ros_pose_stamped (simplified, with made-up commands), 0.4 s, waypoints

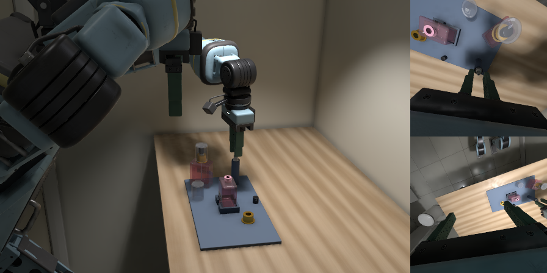R 393 -204 1156, 0 0 -100, 0 100 0, 110. L 544 126 909, 1 1 -100, -26 97 0, 21. Camera 407 -935 1379, 5 93 -38, 100 -5 0
right_pose: {position: {x: 0.3932, y: -0.2037, z: 1.1557}, orientation: {x: 0.000, y: -1.000, z: 0.000, w: 0.000}}
right_gripper: {position: 0.1100}
left_pose: {position: {x: 0.5437, y: 0.1259, z: 0.9093}, orientation: {x: -0.131, y: 0.991, z: 0.003, w: 0.003}}
left_gripper: {position: 0.0213}

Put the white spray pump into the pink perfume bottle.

right_pose: {position: {x: 0.3933, y: -0.2037, z: 1.1557}, orientation: {x: 0.000, y: -1.000, z: 0.000, w: 0.000}}
left_pose: {position: {x: 0.5433, y: 0.1258, z: 0.8955}, orientation: {x: -0.131, y: 0.991, z: 0.002, w: 0.004}}
